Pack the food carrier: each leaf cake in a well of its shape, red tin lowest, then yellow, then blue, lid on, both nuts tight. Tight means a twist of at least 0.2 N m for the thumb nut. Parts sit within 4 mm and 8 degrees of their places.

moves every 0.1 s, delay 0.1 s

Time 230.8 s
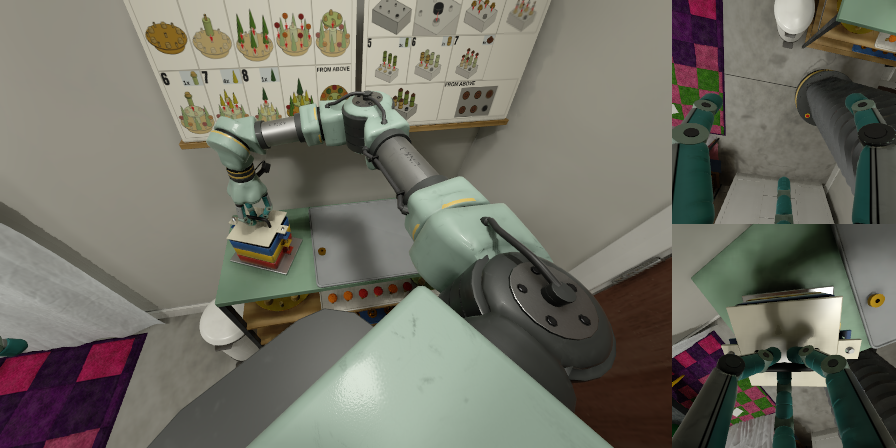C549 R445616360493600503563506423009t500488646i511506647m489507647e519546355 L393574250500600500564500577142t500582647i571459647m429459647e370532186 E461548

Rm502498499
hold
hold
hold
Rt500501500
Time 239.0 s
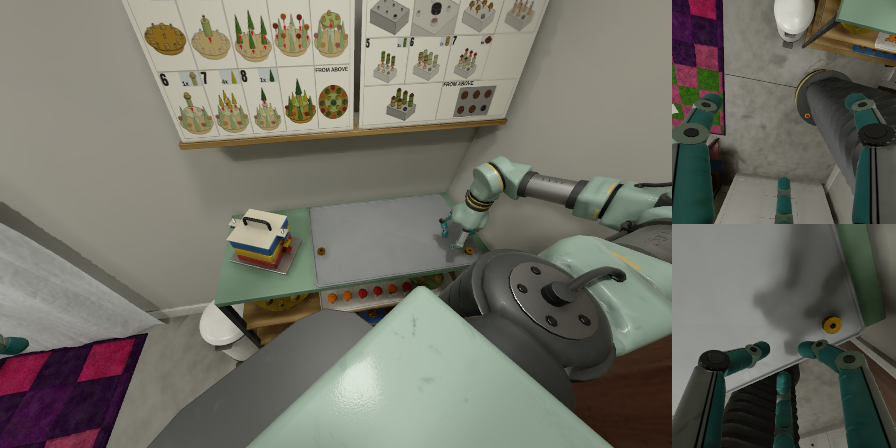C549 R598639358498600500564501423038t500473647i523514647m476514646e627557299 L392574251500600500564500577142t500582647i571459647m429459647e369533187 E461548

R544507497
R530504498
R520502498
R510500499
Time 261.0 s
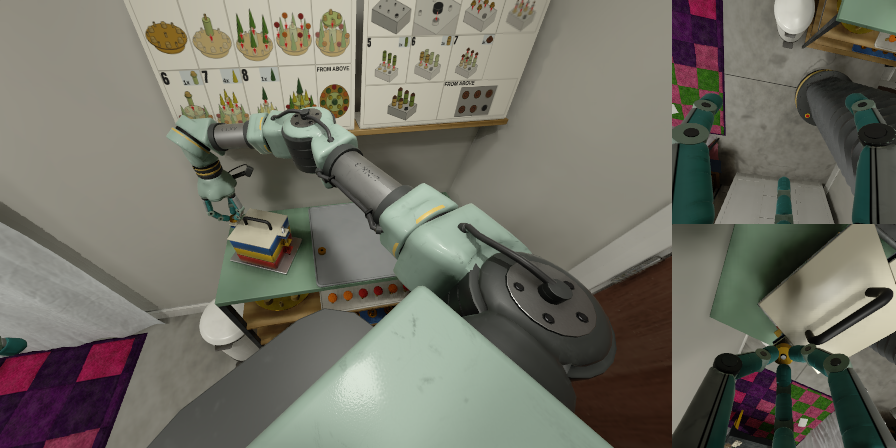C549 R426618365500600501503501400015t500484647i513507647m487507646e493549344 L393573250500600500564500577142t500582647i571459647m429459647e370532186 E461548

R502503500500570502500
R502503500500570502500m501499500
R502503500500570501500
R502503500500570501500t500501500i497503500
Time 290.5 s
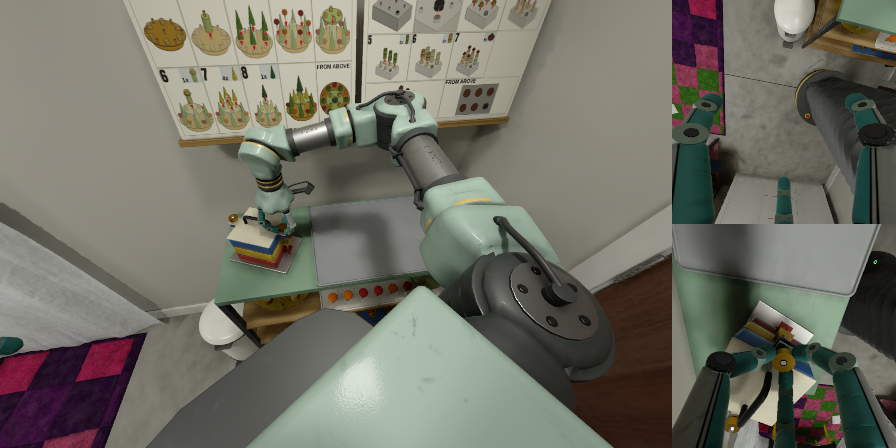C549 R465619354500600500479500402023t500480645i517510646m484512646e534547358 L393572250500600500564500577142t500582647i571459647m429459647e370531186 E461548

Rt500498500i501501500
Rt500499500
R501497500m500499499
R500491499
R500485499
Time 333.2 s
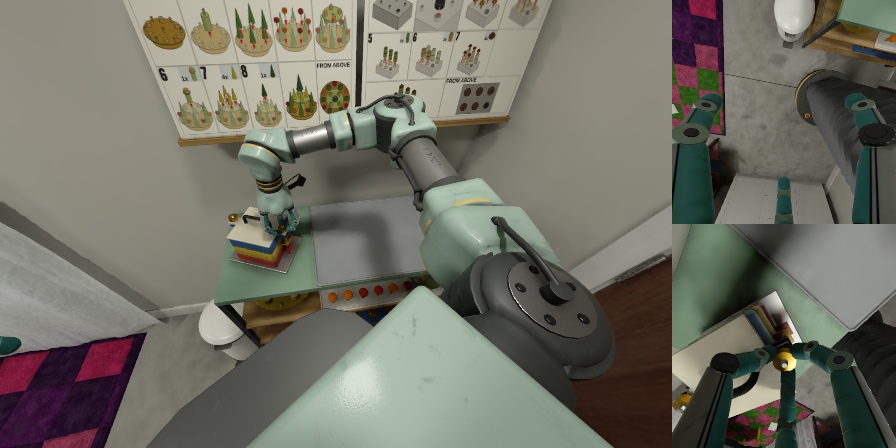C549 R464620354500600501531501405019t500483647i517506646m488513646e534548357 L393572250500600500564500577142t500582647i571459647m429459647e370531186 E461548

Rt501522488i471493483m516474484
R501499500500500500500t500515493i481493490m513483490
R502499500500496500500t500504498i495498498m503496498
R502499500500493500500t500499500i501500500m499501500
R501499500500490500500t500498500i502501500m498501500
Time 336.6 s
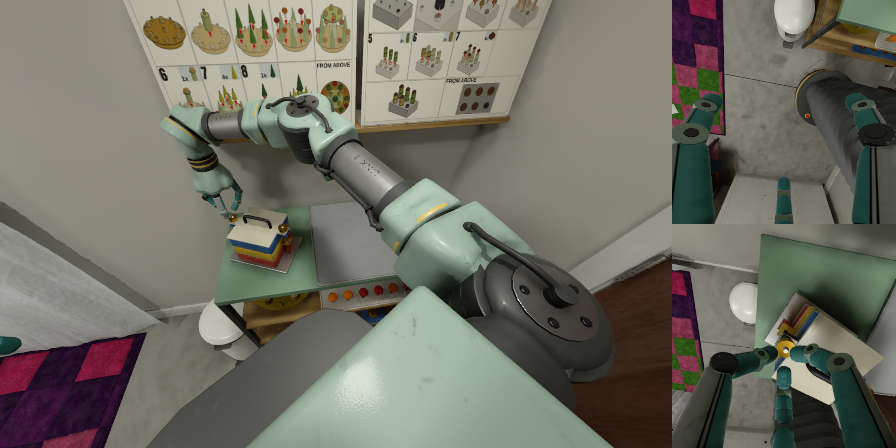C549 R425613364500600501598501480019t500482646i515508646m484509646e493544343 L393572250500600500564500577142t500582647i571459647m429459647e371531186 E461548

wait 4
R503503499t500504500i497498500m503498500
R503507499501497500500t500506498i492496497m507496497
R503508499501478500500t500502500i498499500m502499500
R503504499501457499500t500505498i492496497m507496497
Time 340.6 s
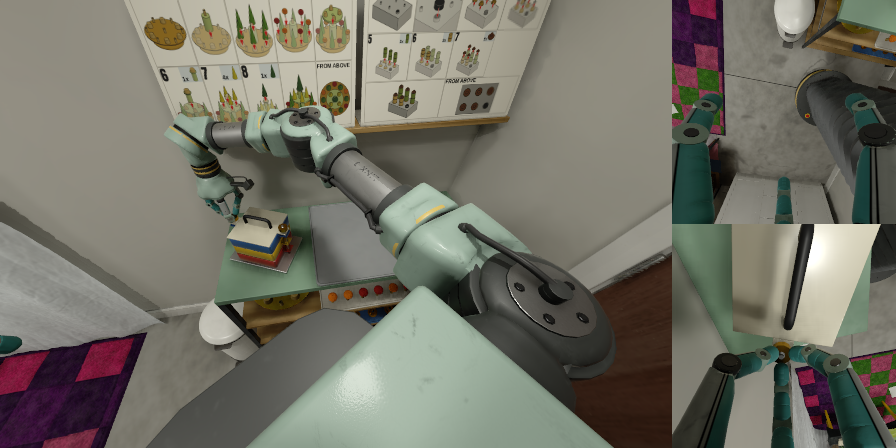C549 R425617364500600501435501424014t500484647i513508647m487504646e493549344 L393572250500600500564500577142t500582647i571459647m429459647e370531187 E461548

R503504501500571501500t500501500m487502505
R502501500500567501500t500495501i503503500m501506499
R502497499500547500500t500486501i510507499m501509497
R502492498500522500500t500484501i511508499m502507497
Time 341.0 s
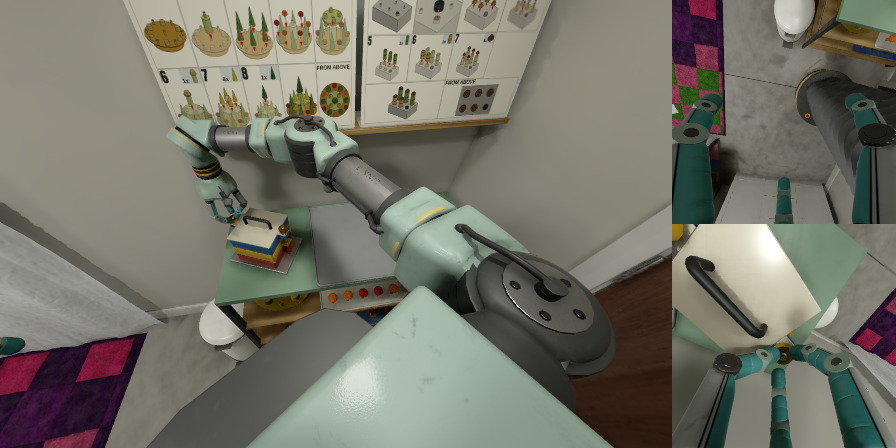C549 R425618364500600502400500494021t500485645i515508647m477507649e494552344 L393573250500600500564500577142t500582647i571459647m429459647e370532186 E461548

R502491498500490500500t500486501i508505500
R503492499500466500500t500497500i502502500
R503497500500451500500t500502500i499499501
R502498500500445499500t500504500
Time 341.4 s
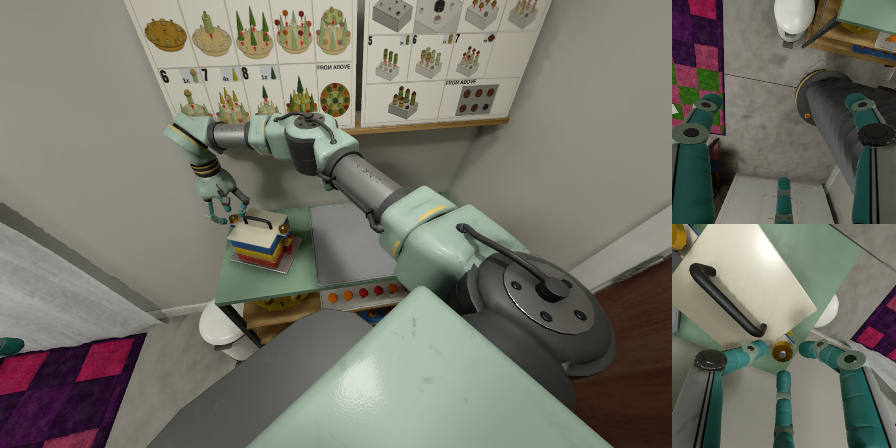C549 R426616364500600501402500481039t500470647i524514646m478513647e494551344 L393573250500600500564500577142t500582647i571459647m429459647e370532186 E461548

R502499500500444499500i499499500
R501498499500443499500
R502498499500443499500
R502499499500446499500
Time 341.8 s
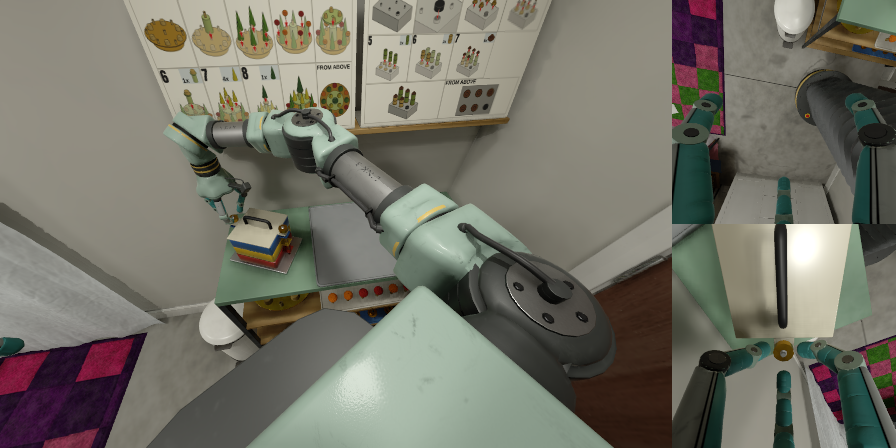C549 R426616364500600501435501424036t500474647i522513647m478513647e494549344 L393573250500600500564500577142t500582647i571459647m429459647e370532186 E461548

R502505499500462500500
R502510499
R502513499
R502511500
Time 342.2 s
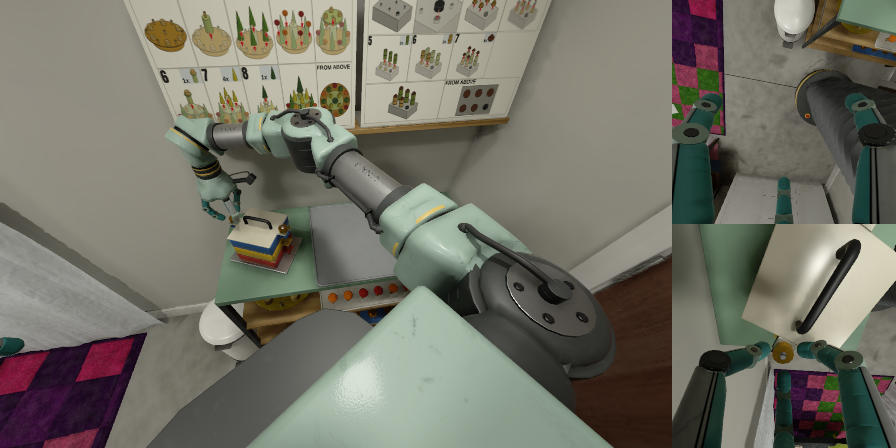C549 R426618364500600502471502404036t500474647i522513646m478513647e493549344 L393573250500600500564500577142t500582647i571459647m429459647e370532186 E461548

hold
R502502499
hold
hold
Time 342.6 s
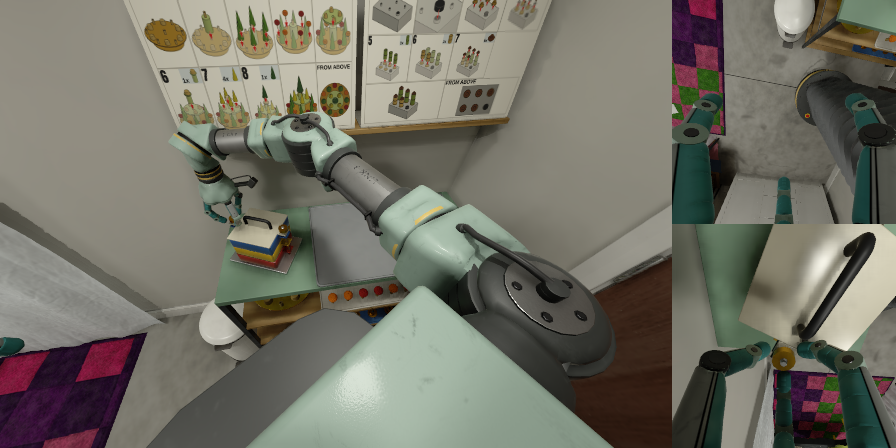C549 R426621364500600502471502404036t500474647i522513646m478513647e493551343 L393573250500600500564500577142t500582647i571459647m429459647e370532186 E461548

hold
Rt500505500i497498500m504498500
Rt500513500i490494500m511494500
Rm511494500
Rt500503499i495497500m503499499
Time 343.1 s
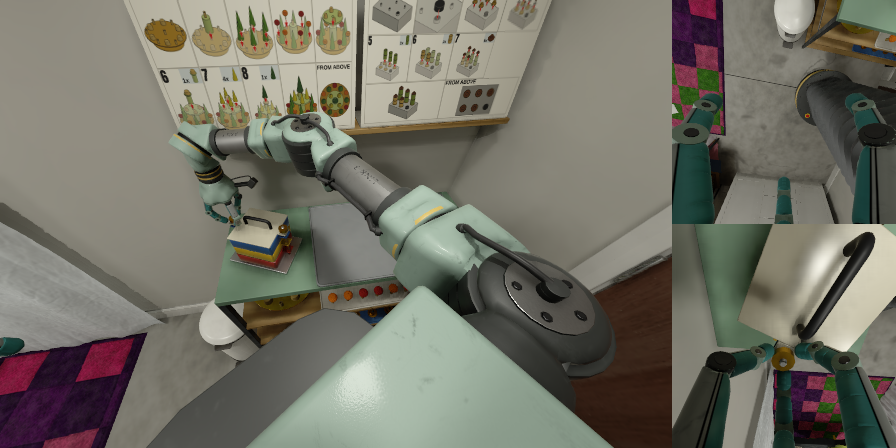C549 R426621364500600502471502404024t500480648i518510647m483510647e493551343 L393573250500600500564500577142t500582647i571459647m429459647e370532186 E461548

Rt500505496i494496495m506497495
Rt500513491i484490488m516491488
Rt500521488i476486483m524486483
Ri477487485m522487485
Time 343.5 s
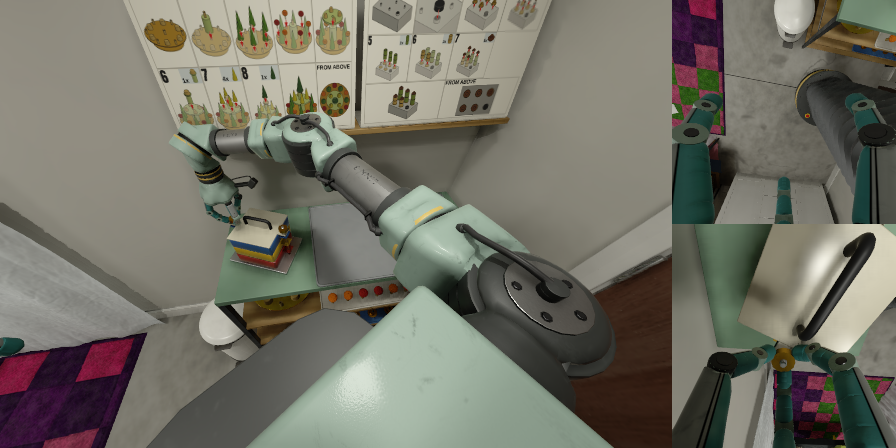C549 R426621364500600502471502404020t500481646i516509645m485509645e493551343 L393573250500600500564500577142t500582647i571459647m429459647e370532186 E461548

R502497499500501500500t500514493i484490491m515491491
R502497499500507500500t500513494i486490492m514491492
R501497499500515500500
R502497499500521501500i485490491
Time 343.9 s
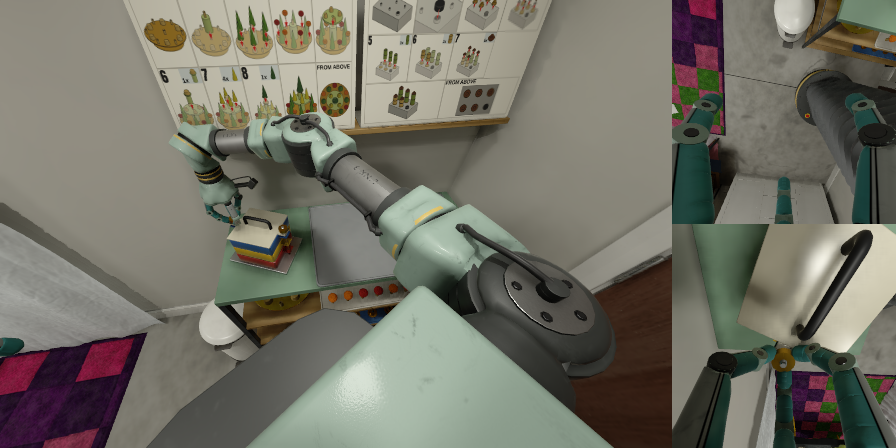C549 R426621364500600502467502406020t500481646i516509645m486509645e493551343 L393573250500600500564500577142t500582647i571459647m429459647e370532186 E461548

R502497499500523501500
R502497499500523501500i484492491m512489492
R502497499500523500500t500516492i481492489m513487491
R502497499500523500500t500518491i478491487m515484489
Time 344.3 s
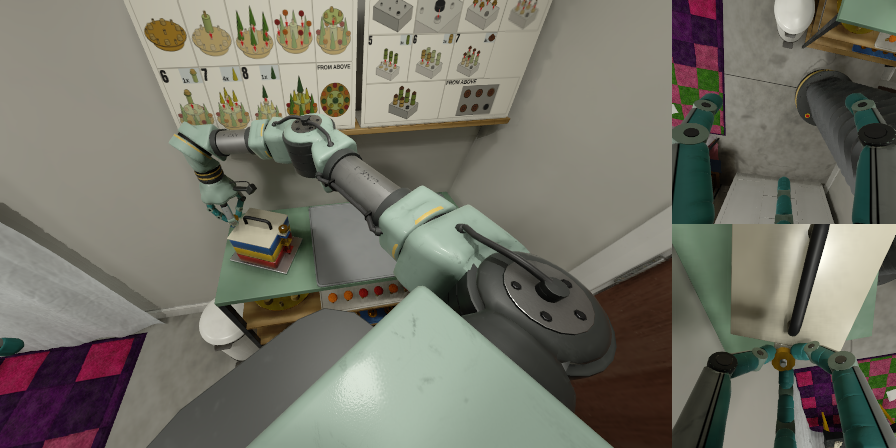C549 R426621364500600501443501418020t500481646i517507645m487510645e493552343 L393573250500600500564500577142t500582647i571459647m429459647e371532186 E461548

R502497499500523501500t500520490i476490485m517483487
R502497499500523501500t500520489
R503497499500523501500m517483487
R503497499500524500500m516482487
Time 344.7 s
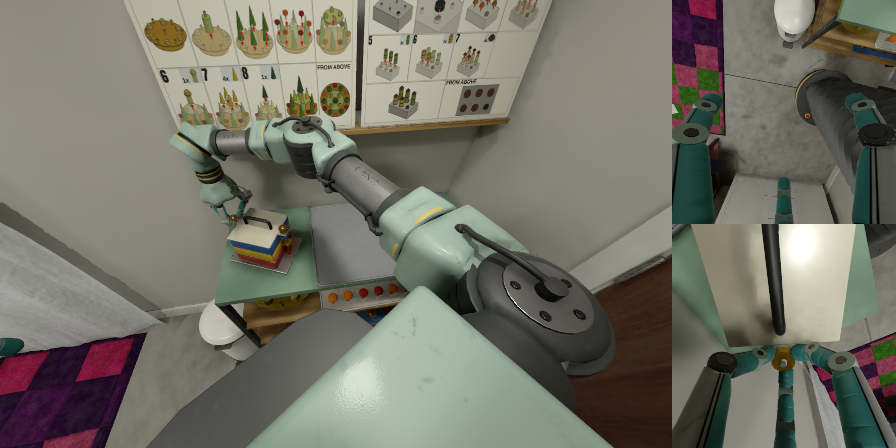C549 R426621364500600501423501436019t500481646i516508645m487510645e494552343 L393573250500600500564500577142t500582647i571459647m429459647e371532186 E461548

R503497498500524500500
R502497498500524500500
R502497498500521501500t500515493i482492490m513485491
Rt500505498i494497498m504495498
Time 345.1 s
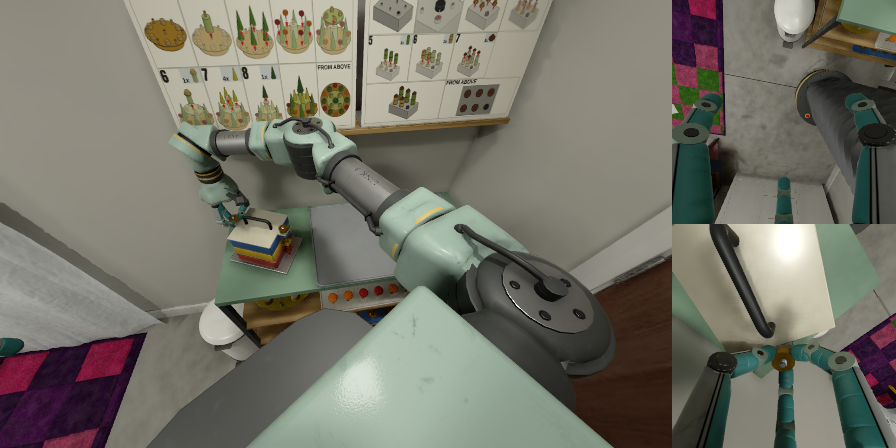C549 R426621364500600501408501461019t500481646i516508645m487510645e494553343 L393573250500600500564500577142t500582647i571459647m429459647e371532185 E461548

R503497498500503501500t500499500i501501500m499500500
R502497498500496500500t500498500i502502500m498500500
R502498499500493500500t500497500i503502500m497501500
R502499500500492500500t500497499i504502500m497501499
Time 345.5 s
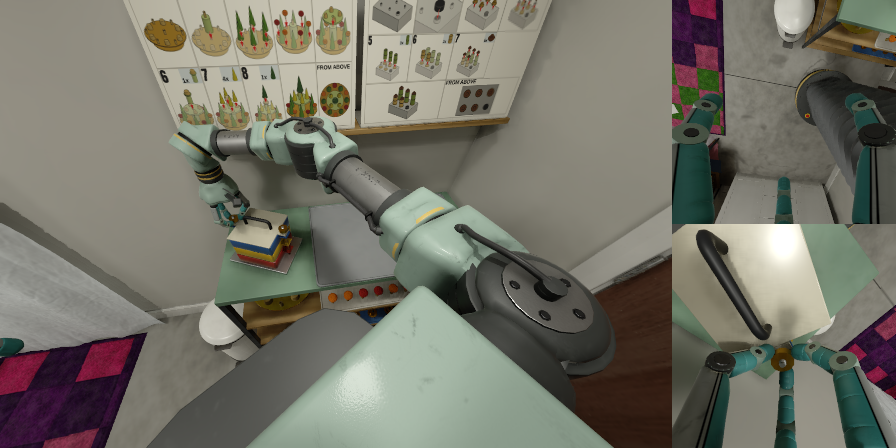C549 R426621364500600501406500465024t500479646i517508645m485512646e494553344 L393573250500600500564500577142t500582647i571459647m429459647e370532186 E461548

R502499500500492500500t500495500i504503501m493502500
Ri504503501
Ri503503501m495501501
Rm497500501
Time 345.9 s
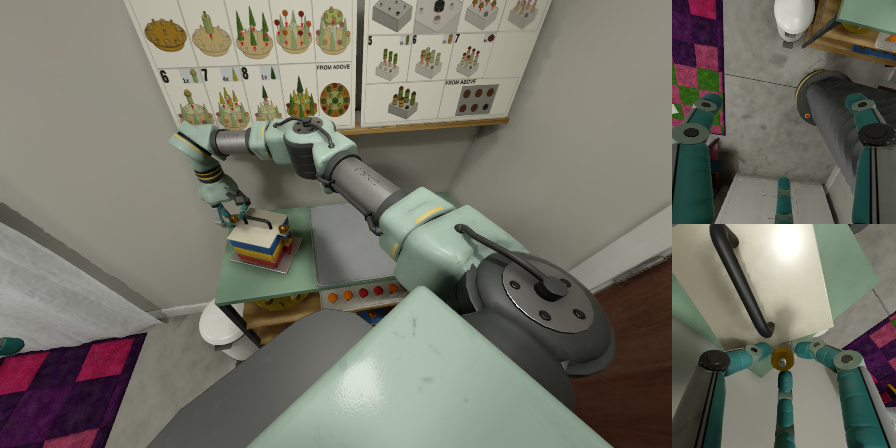C549 R426621364500600501410501457035t500474646i522511646m479514646e493553344 L393573250500600500564500577142t500582647i571459647m429459647e370532186 E461548

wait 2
Ri500501500
R502499499500497500500
R502499499500484500500
R502499499500470499500
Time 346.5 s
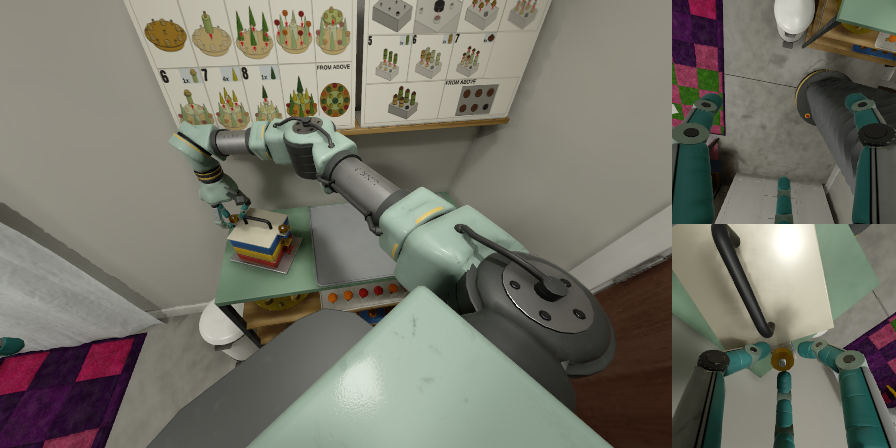C549 R426621364500600501411501455037t500473646i523513646m477514647e493553344 L393573250500600500564500577142t500582647i571459647m429459647e370532186 E461548

R502498499500459499500
R502498499500455499500
R502499500500454500500
R502499499500456500500
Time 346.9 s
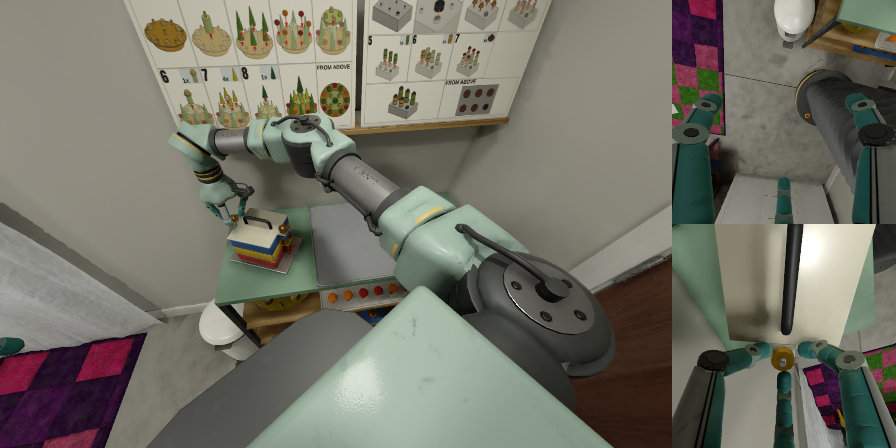C549 R426621364501600502441502419037t500473646i523513646m477514647e493552343 L393573250500600500564500577142t500582647i571459647m429459647e370532186 E461548

R502499500500469500500
hold
hold
R502498499
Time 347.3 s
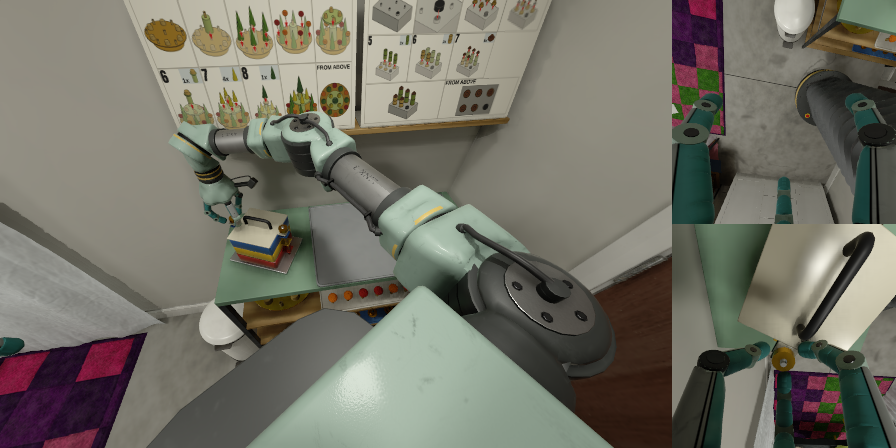C549 R426621364500600502471502404037t500473646i523513646m477514647e493551343 L393573250500600500564500577142t500582647i571459647m429459647e370532186 E461548

hold
Rt500504500i497498500m504498500
Rt500511500i490494500m510494500
Rt500511500m510494500
Rt500511500i490494500m510494500
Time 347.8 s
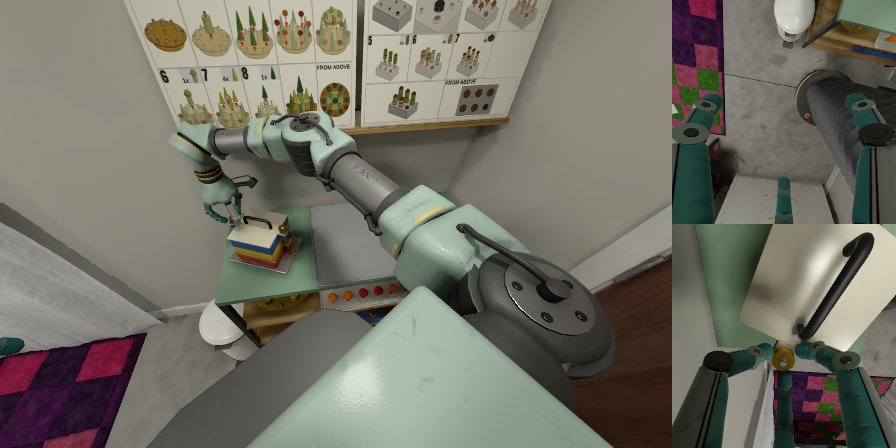C549 R426621364500600502471502404026t500479647i518511647m482511647e493551343 L393573250500600500564500577142t500582647i571459647m429459647e370532186 E461548

Rt500503497i495497496m505497496
Rt500511493i486491490m515491490
Rt500519488i477486482m523486482
Rt500514493i484490490m516490489
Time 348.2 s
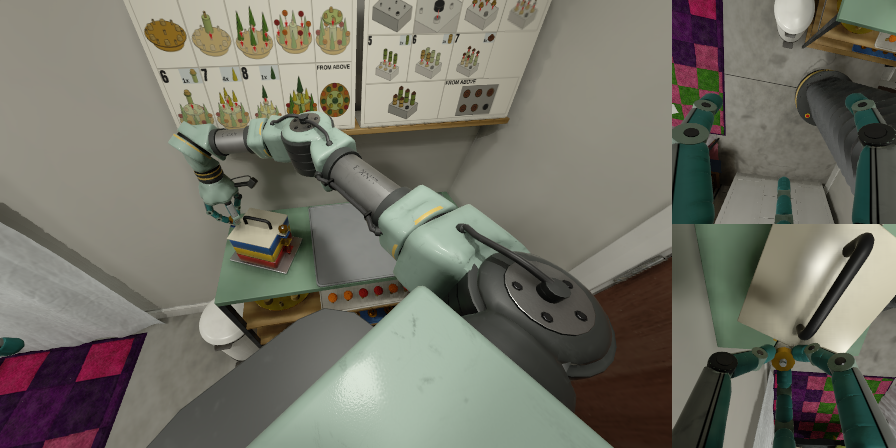C549 R426621364500600502471502404020t500481646i515509646m485509646e493551343 L393573250500600500564500577142t500582647i571459647m429459647e370532186 E461548

R502498499500501500500t500513494i486491492m514491491
R502497499500507501500
R502497499500515501500
R502498499500521501500
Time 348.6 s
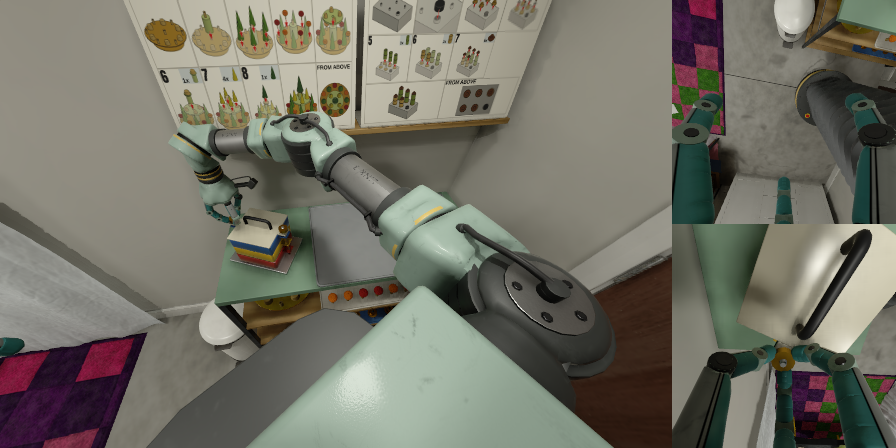C549 R426621364500600502467502406020t500481646i515509645m486509645e493551343 L393573250500600500564500577142t500582647i571459647m429459647e370532186 E461548

R502498499500523500500t500514493i484491490m514489490
R502498499500523500500t500516491i481490488m516486488
R503497499500522500500t500518490i477490486m517484487
R503497499500518501500t500519489i476491485m517482486
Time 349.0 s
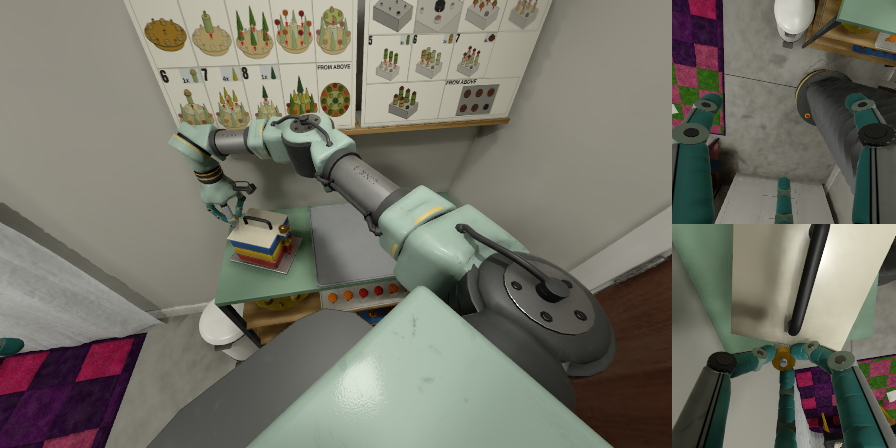C549 R426621364500600502443502418020t500481646i517506645m488511645e493552343 L393573250500600500564500577142t500582647i571459647m429459647e371532186 E461548

R503497498500514501500t500519490m516481487
R503497498500510501500
R503497498500509500500
R502497498500508500500i475492485m515479486
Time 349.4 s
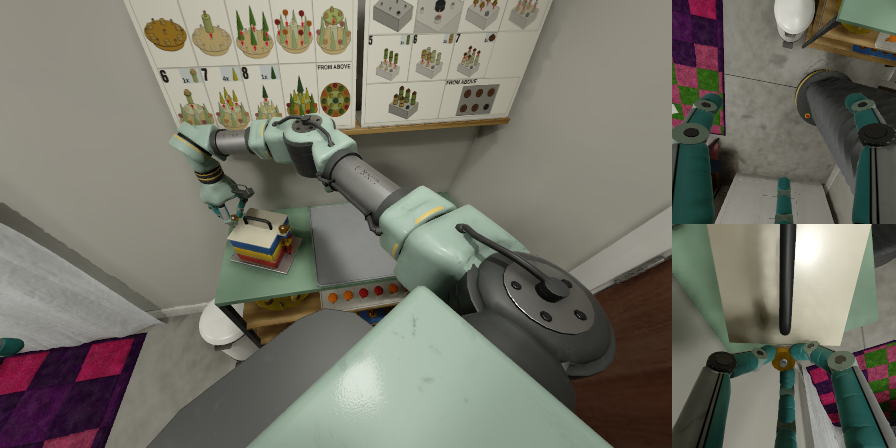C549 R426621364500600502431501428019t500481645i517506645m488512645e494552343 L393573250500600500564500577142t500582647i571459647m429459647e371532185 E461548

R502498499500500500500
hold
Ri475493486m515479486
hold
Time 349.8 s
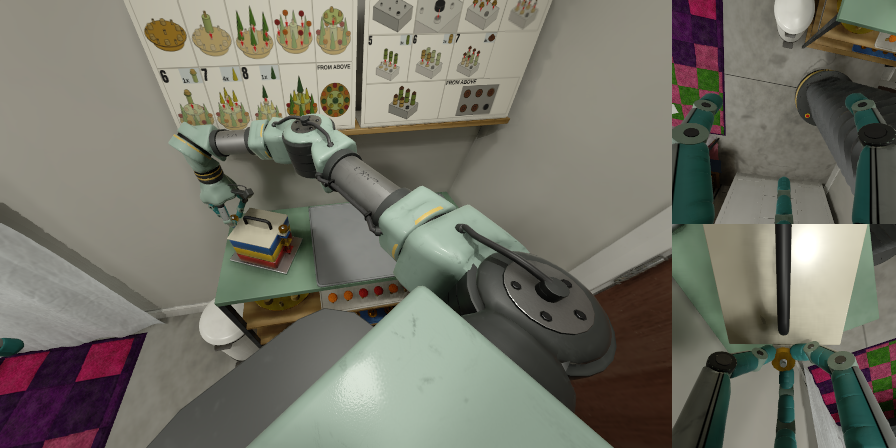C549 R426621364500600502430502428019t500481645i516507645m487511645e493552343 L393573250500600500564500577142t500582647i571459647m429459647e371532186 E461548

Rm515478486
Rt501518491i477491487m516480487
R502498499500498500500t500509496i488497495m508491495
R503498499500495500500t500499500i499500500m500501500
R503498499500491500500t500498500i501501500m499501500
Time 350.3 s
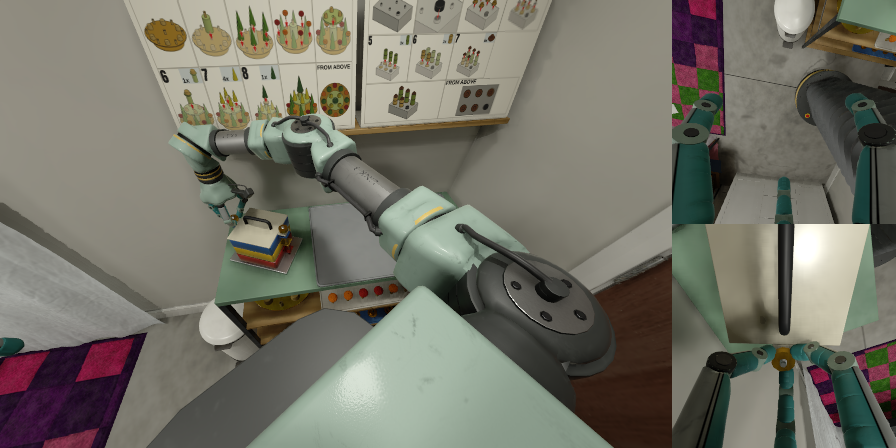C549 R426621364500600502432502427020t500481646i517507645m487511645e493552343 L393573250500600500564500577142t500582647i571459647m429459647e371532186 E461548

R502498499500490500500t500497500i502501500m498501500
R502499499500491500500t500497500i503502500m497501500
Rt500496500i505503500m494502500
R502494499i504504501m493501501
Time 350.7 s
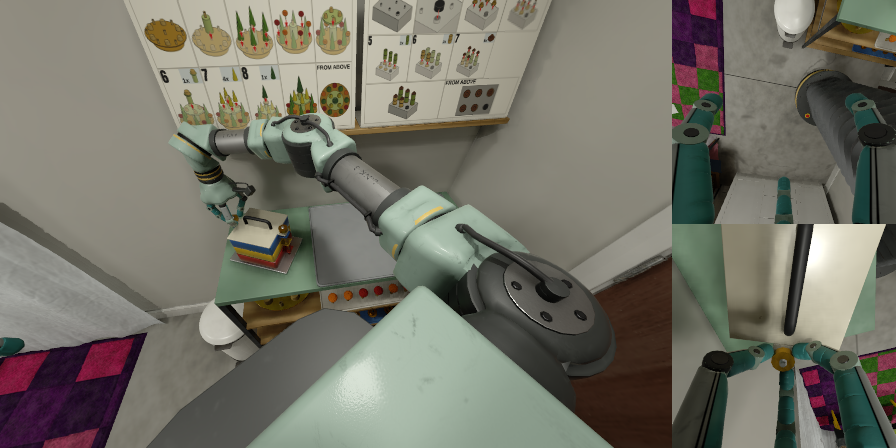C549 R426621364500600502440502420027t500477646i519509646m484513646e493552343 L393573250500600500564500577142t500582647i571459647m429459647e370532186 E461548

R502486500t500499501i502503501m496500501
R502475498t500491501i507506501m490503501
R503467494t500483500i514509500m485508500
R505459484t500478500i519511500m480510500
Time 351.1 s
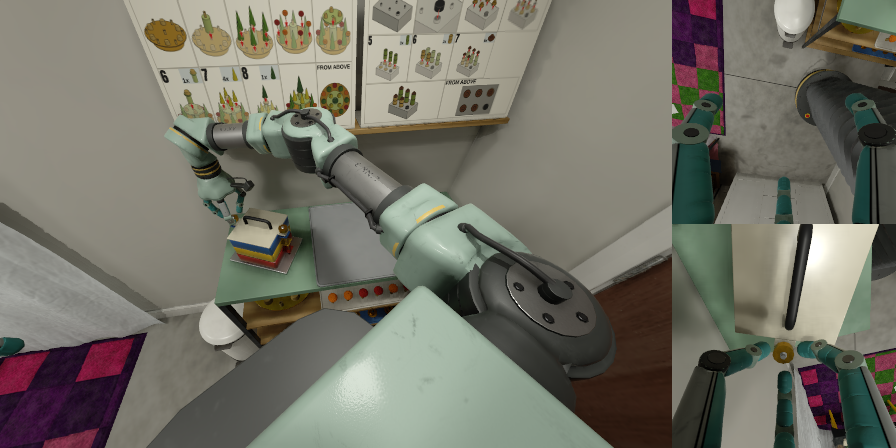C549 R426616364500600502441502419041t500471647i525514647m476515647e493549343 L393573250500600500564500577142t500582647i571459647m429459647e370532186 E461548

R506453474m485508500
R507455471t500492500
R506464475
R505477484i501501500
